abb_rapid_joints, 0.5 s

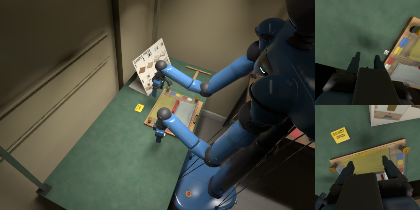R joints -3 22 89 0 -111 10, 559 -195 121, 0 0 -100, -13 -99 0, 86. L joints -14 0 112 0 -111 21, 415 129 87, 0 0 -100, 12 -99 0, 43. Torso joints 747. Base. Camera 291 719 1069, 18 -63 -75, -92 -37 9
T_ROB_R: MoveAbsJ [-2.5,21.9,88.7,-0.1,-110.5,10.1], vmax, fine, tool0;
T_ROB_R: g_MoveTo 85.9;
T_ROB_L: MoveAbsJ [-14.5,-0.1,111.7,-0.1,-111.4,21.4], vmax, fine, tool0;
T_ROB_L: g_MoveTo 43.4;
Set_torso [746.7];
Set_base [0.0,0.0,0.0];

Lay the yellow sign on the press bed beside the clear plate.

T_ROB_R: MoveAbsJ [-2.4,21.6,89.1,-0.1,-110.6,10.0], vmax, fine, tool0;
T_ROB_L: MoveAbsJ [-14.7,-0.2,112.0,-0.1,-111.5,21.6], vmax, fine, tool0;
Set_base [67.2,6.9,6.5];
